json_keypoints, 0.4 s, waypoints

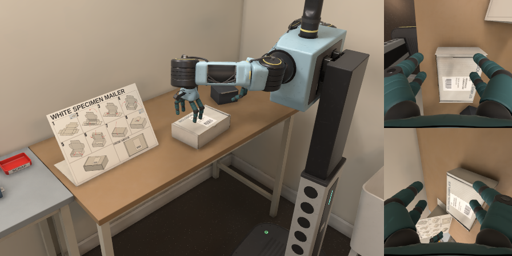R 430 -110 189, 71 15 -69, -69 0 -72, 80, tips 19 -48 131, 19 48 131, -19 48 131, -19 -48 131. L 444 189 181, 1 0 -100, 100 -4 1, 80, tips 19 48 131, 19 -47 131, -19 -48 131, -19 48 131. Base. Camera -428 1284 991, 52 -67 -53, -78 -62 1
{"right": {"points": [344.9, -128.0, 271.7, 464.9, -110.4, 225.1, 395.6, -110.6, 153.4], "thumb": [18.6, -47.9, 131.0], "index": [18.6, 48.0, 131.1], "middle": [-18.6, 47.6, 131.1], "ring": [-18.6, -47.5, 131.2]}, "left": {"points": [443.2, 189.3, 300.8, 493.9, 186.9, 181.2, 394.5, 190.9, 180.4], "thumb": [18.6, 48.3, 131.2], "index": [18.6, -47.4, 131.5], "middle": [-18.6, -47.7, 131.2], "ring": [-18.6, 48.2, 131.5]}, "base": [0.0, 0.0, 0.000]}

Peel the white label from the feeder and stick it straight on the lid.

{"right": {"points": [345.1, -127.9, 271.2, 465.2, -110.3, 224.7, 395.7, -110.5, 152.7], "thumb": [18.6, -48.1, 130.9], "index": [18.6, 48.0, 130.6], "middle": [-18.6, 48.0, 131.1], "ring": [-18.6, -47.9, 131.1]}, "left": {"points": [441.8, 205.5, 308.2, 492.4, 203.7, 188.4, 392.1, 207.9, 188.0], "thumb": [18.6, 49.2, 130.9], "index": [18.6, -48.2, 131.2], "middle": [-18.6, -48.1, 131.2], "ring": [-18.6, 48.7, 131.3]}}
